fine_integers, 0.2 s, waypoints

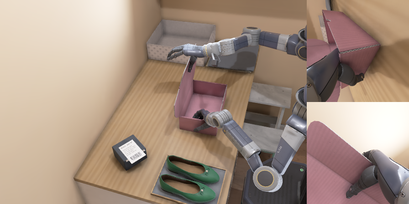R 649 -20 1090, 61 7 -79, 78 13 61, 96, tips 14 -15 122, 21 106 124, 4 106 125, -13 107 122, -28 105 102. L 524 133 835, 68 12 -72, 2 98 18, 24, tips 15 -27 124, 21 -66 125, 4 -66 125, -13 -67 122, -27 -70 110. Base. Camera 288 1150 2009, 30 -66 -69, -94 -33 -9
64922,-1970,108974,17087,19834,6516,9600,1420,-1505,12184,2083,10553,12425,421,10616,12543,-1272,10660,12183,-2841,10458,10208,52435,13264,83484,1096,23836,2033,2430,1539,-2697,12414,2067,-6621,12536,417,-6632,12537,-1251,-6725,12172,-2745,-6965,10950,0,0,0

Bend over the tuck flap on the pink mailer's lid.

64065,-1816,108054,16482,18989,7751,9600,1620,-905,12384,2076,10567,12450,423,10634,12541,-1268,10678,12179,-2795,10408,10206,52471,13400,82822,1111,23483,2027,2439,1439,-2697,12414,2063,-6600,12466,418,-6590,12490,-1248,-6732,12169,-2736,-6975,10948,-4,5,1
